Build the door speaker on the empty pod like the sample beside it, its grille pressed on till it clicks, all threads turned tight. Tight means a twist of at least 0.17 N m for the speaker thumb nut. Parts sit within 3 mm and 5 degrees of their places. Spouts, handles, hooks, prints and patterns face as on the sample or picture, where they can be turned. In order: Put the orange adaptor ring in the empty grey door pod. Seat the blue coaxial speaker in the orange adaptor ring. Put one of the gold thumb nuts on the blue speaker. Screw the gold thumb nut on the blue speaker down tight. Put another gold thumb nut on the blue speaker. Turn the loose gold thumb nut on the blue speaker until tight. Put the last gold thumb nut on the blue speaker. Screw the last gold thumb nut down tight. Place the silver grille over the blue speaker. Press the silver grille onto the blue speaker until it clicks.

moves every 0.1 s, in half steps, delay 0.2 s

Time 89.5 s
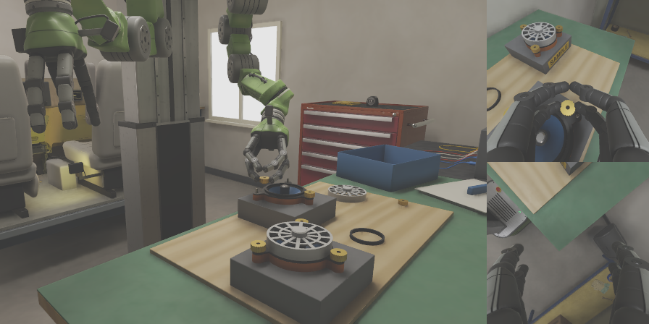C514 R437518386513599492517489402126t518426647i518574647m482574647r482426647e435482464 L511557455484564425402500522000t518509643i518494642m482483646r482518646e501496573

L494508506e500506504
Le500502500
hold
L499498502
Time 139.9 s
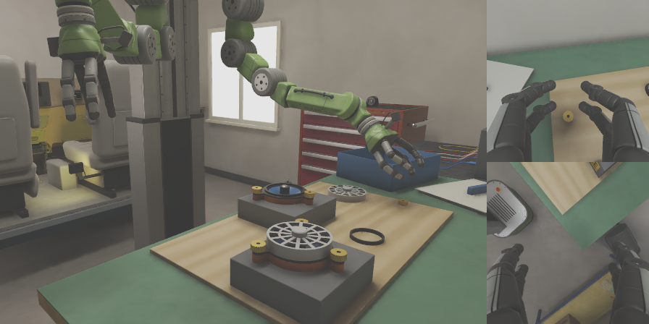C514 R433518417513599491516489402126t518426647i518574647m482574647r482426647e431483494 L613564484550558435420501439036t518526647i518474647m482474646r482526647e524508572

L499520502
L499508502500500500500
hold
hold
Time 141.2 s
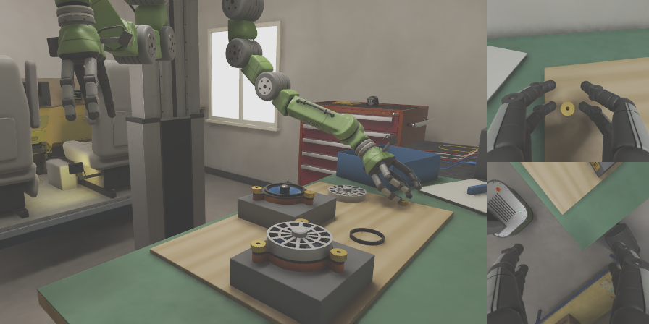C514 R433518417513599491516489402126t518426647i518574647m482574647r482426647e431483494 L612578484550557435421500439036t518526647i518474647m482474646r482526647e527510570

hold
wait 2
L501500503t500493500i500506500m500505500r500494500
L501502503t500488500i500511500m500511500r500489500
L501502503t500496499i500505499m500504500r500495499
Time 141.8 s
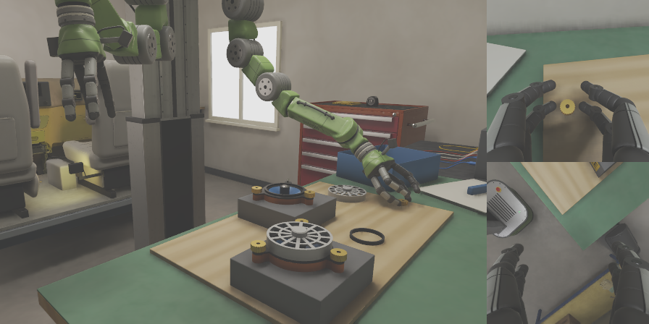C514 R433518417513599491516489402126t518426647i518574647m482574647r482426647e431483494 L612579484550557435421500439036t518526647i518474647m482474646r482526647e527510570

Lt500493497i500511496m500510497r500489496
Lt500497500i500504500m500501500r500499500
Lt500496499i500503499m500504499r500496499
Lt500495499i500505499m500509498r500491498
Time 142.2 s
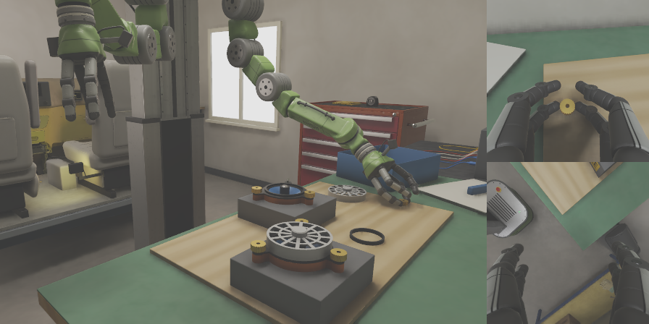C514 R433518417513599491516489402126t518426647i518574647m482574647r482426647e431483494 L612579484550557435421500439016t518517645i518484645m482481646r482518646e527510570

Lt500493497i500510496m500514495r500486495
hold
Li500506498
L499496502
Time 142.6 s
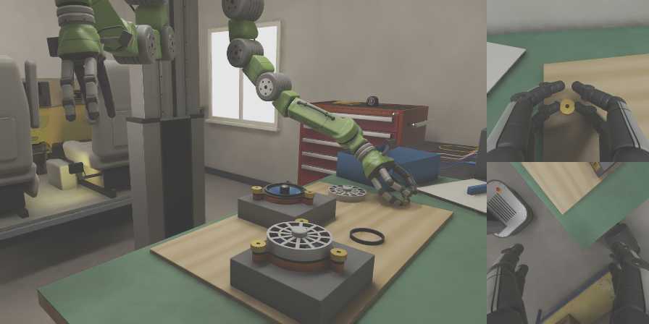C514 R433518417513599491516489402126t518426647i518574647m482574647r482426647e431483494 L612579484550557435421500439003t518510644i518491643m482482646r482517646e527510570

L499480502i500501500
L497460501
L490438501
L477424501500502500500
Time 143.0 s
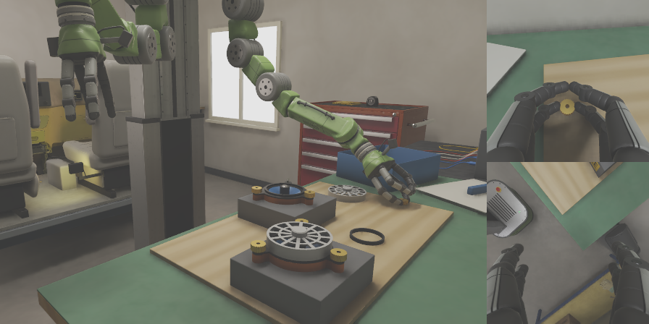C514 R433518417513599491516489402126t518426647i518574647m482574647r482426647e431483494 L612577484550557435421500439000t518509643i518494643m482482646r482517646e526510571

L450420500500506500500e456498531
L421428499500510500500
L399452498500514500500
L385474495500516500500
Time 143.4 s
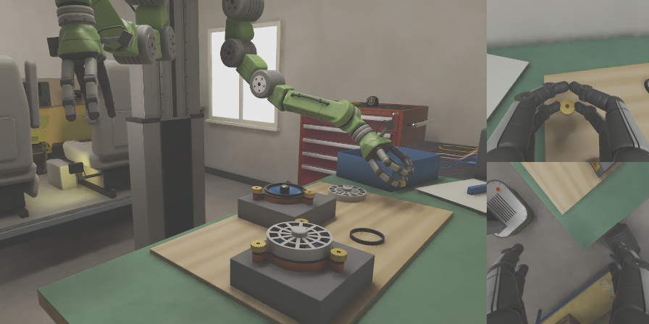C514 R433518417513599491516489402126t518426647i518574647m482574647r482426647e431483494 L605562484548558434419500441000t518509643i518494643m482482646r482517646e517509577

L378492494499516502500
L378498494497516501500
L378500495497516501500
L376500495500518500500
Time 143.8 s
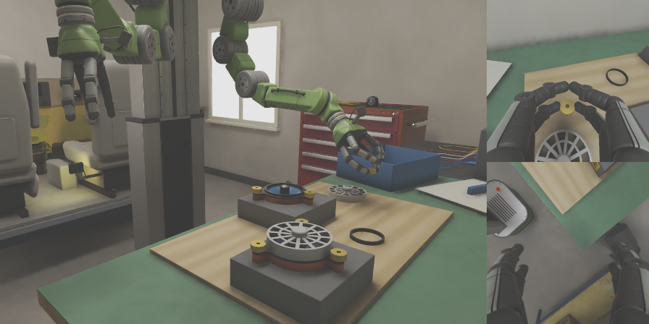C514 R433518417513599491516489402126t518426647i518574647m482574647r482426647e431483494 L581557482542558430414500449000t518509643i518494643m482482646r482517646e505509586

L378500495500518500500
L380500495499516502500
L391502496499514502500
L403502495499514502500
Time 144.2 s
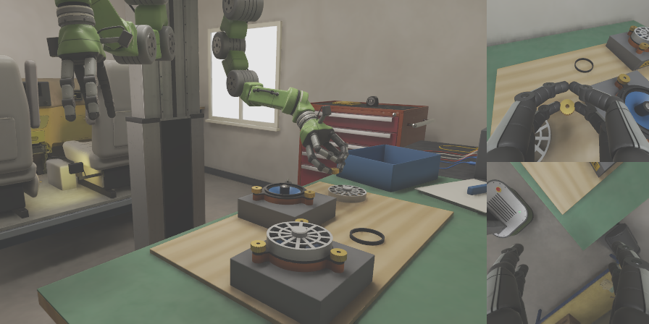C514 R433518417513599491516489402126t518426647i518574647m482574647r482426647e431483494 L556557481534558426409501459000t518509643i518494643m482482646r482517646e499508596

L417504498500512500500
L435502499498510499500
L453504499497508501500
L468504501499506502500
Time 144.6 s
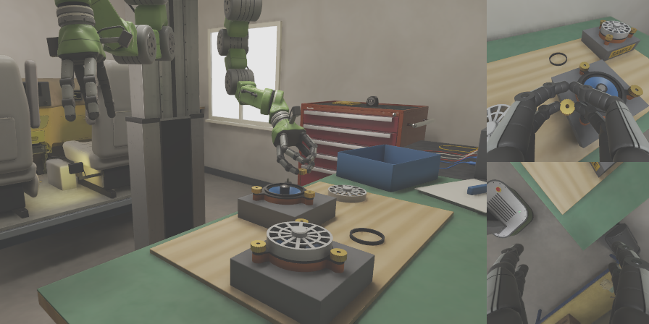C514 R433518417513599491516489402126t518426647i518574647m482574647r482426647e431483494 L537558480527558423406501467000t518509643i518494643m482482646r482517646e498507601

L481502501
hold
hold
hold
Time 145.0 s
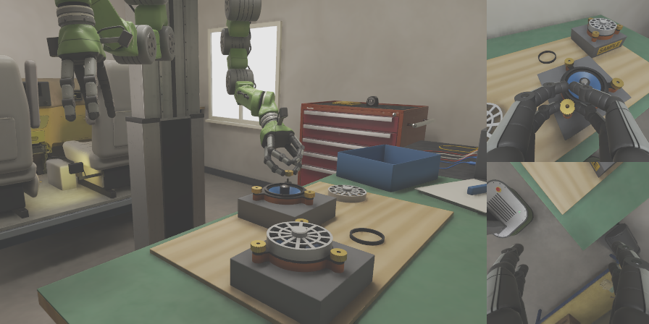C514 R433518417513599491516489402126t518426647i518574647m482574647r482426647e431483494 L531558479525558422405500470000t518509643i518494643m482482646r482517646e498507602

L501502503
L501508503
L499510502
L499510502
L498510504
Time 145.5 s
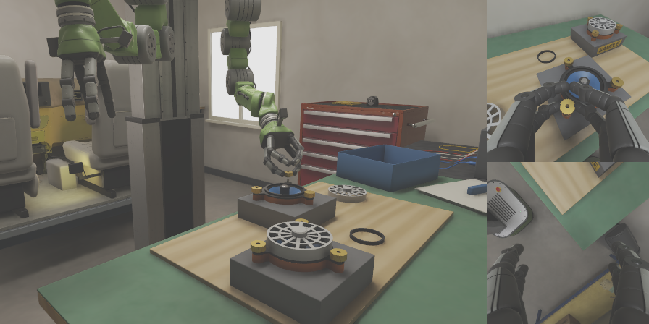C514 R433518417513599491516489402126t518426647i518574647m482574647r482426647e431483494 L531560479525557422405500470000t518509643i518494643m482482646r482517646e498508602

L500510504
hold
hold
hold
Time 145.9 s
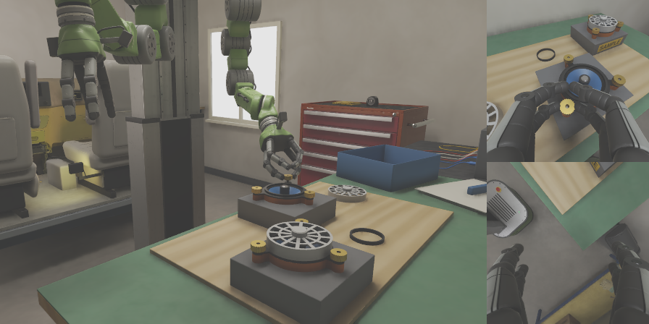C514 R433518417513599491516489402126t518426647i518574647m482574647r482426647e431483494 L531562479524558422405500470000t518509643i518494643m482482646r482517646e498508601

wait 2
Lt500501500i500499500m500511496r500489496
Lt500506502i500493502m500505498r500495498
Lt500511503i500486504m500498500r500503500
Lt500512503i500485504m500496501r500505501
Lm500496500r500506500
Lm500497500r500504500
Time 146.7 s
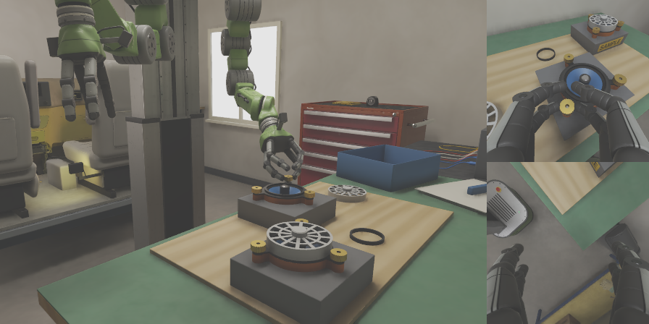C514 R433518417513599491516489402126t518426647i518574647m482574647r482426647e431483494 L531562479524558422405500470014t518516646i518486645m482481646r482518646e498508601

Lr500502500
Li500499500
Lm500501500
Lm500501500
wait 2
L499484502504500502500
L499468502511498506500
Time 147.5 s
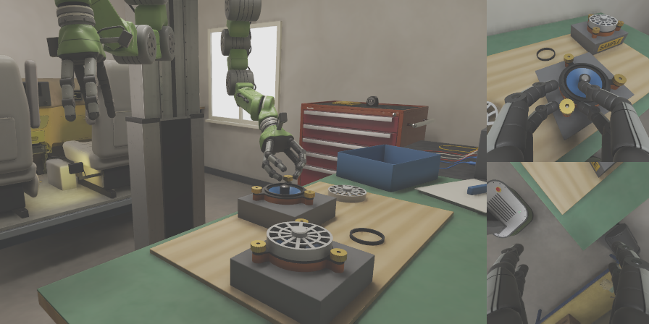C514 R433518417513599491516489402126t518426647i518574647m482574647r482426647e431483494 L531562480524558422405500470028t518522647i518478647m482478646r482523647e498508601

L499464502530494516500
L498474504553492528500
L497486505571488536500
L496496507581486539500
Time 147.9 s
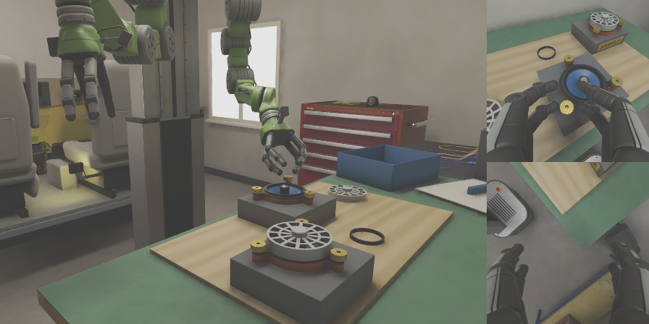C514 R433518417513599491516489402126t518426647i518574647m482574647r482426647e431483494 L531557480522570432406497467028t518522647i518478647m482478646r482523647e500504595

L498502508582486537500
L497506510576486532500
L497512510565488523500
L497516510552490517500
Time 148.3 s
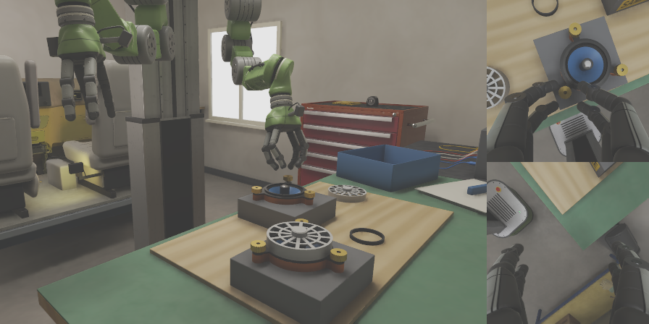C514 R433518417513599491516489402126t518426647i518574647m482574647r482426647e431483494 L530558482503598479410494456028t518522647i518478647m482478646r482523647e508493566

L497516510536492513500
L498516508523496508500e516488449
L499512506510498503500e509500475
Le503502490
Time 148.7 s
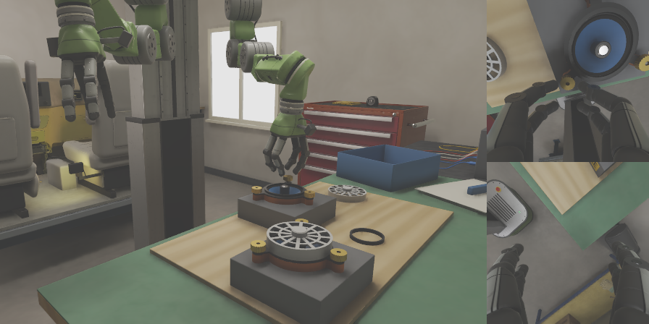C514 R433518417513599491516489402126t518426647i518574647m482574647r482426647e431483495 L529561484492599512414500449028t518522647i518478647m482478646r482523647e513486549

hold
hold
L501502503499500502500t500497500i500503500m500502500r500497500
L502506501t500495500i500505500m500505500r500495500
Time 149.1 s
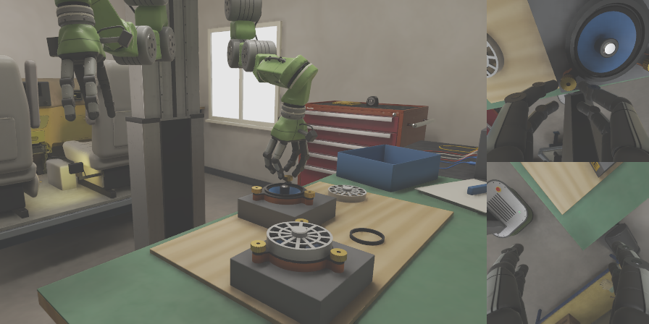C514 R433518417513599491516489402126t518426647i518574647m482574647r482426647e431483494 L529563485492599515414501448028t518522647i518478647m482478646r482523647e513486548

Lt500495500i500505500
Lt500497500i500505500m500505500r500495500
Li500502500m500501500r500499500
L500500504500502500500t500494498i500508497m500506498r500494498
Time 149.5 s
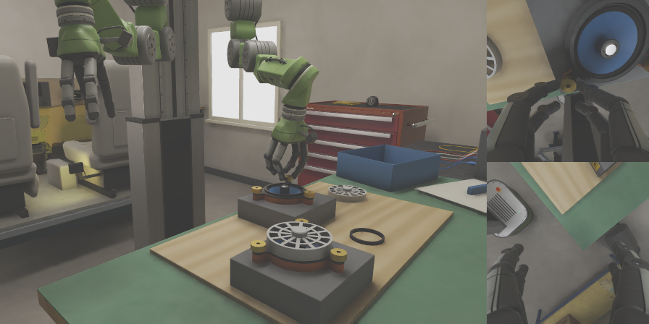C514 R433518417513599491516489402126t518426647i518574647m482574647r482426647e431483494 L529563485491598515414500448021t518519647i518481647m482482646r482519647e513487548

L500500504500510500500t500489496i500514494m500511495r500488495
L503500504500524500500t500487495i500518493m500515494r500485494
L507500504500560500500i500517493m500511495
L511498506500596500500t500487495i500518493m500507498
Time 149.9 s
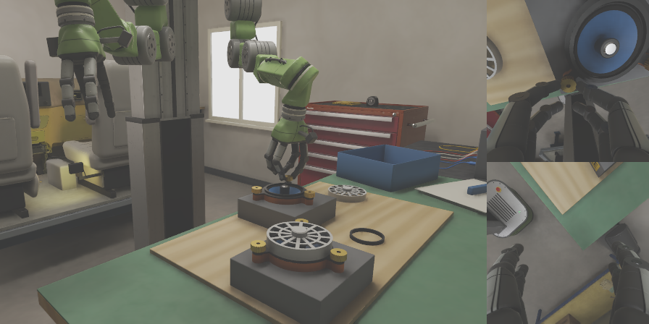C514 R433518417513599491516489402126t518426647i518574647m482574647r482426647e431483494 L529564485492598515412500453019t518518647i518483646m482490644r482510644e513487548

Re501498498 L514498503500616500500e489528503
L513500500500620500500
L514500496500620500500
L512498495500620500500
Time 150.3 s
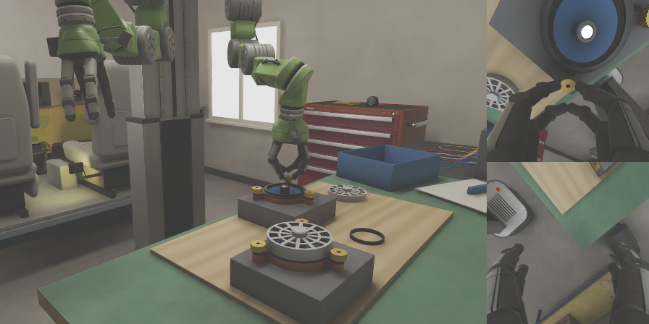C514 R433518417513599491516489402126t518426647i518574647m482574647r482426647e431483494 L532564485503598518402500518018t518517647i518483646m482494643r482507642e511492549

L511498492500620500500
L507500490500620500500
L504500488500620500500
L502500488500620500500
